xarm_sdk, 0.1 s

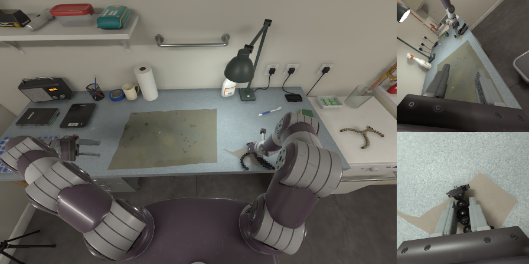R 475 -325 26, 48 2 -88, -1 -100 -3, 26. L 378 428 229, 8 -94 -32, -60 21 -77, 50. Camera 16 -1 848, 58 -2 -81, -3 -100 0
right.set_servo_cartesian([475.0, -324.5, 25.6, -178.2, -28.8, -1.4])
right.set_gripper_position(236)
left.set_servo_cartesian([377.9, 428.1, 229.3, -112.7, -33.3, -162.1])
left.set_gripper_position(453)

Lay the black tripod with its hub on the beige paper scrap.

right.set_servo_cartesian([474.2, -323.9, 25.8, -178.2, -28.7, -1.4])
right.set_gripper_position(417)
left.set_servo_cartesian([378.0, 428.2, 229.2, -112.6, -33.3, -162.1])
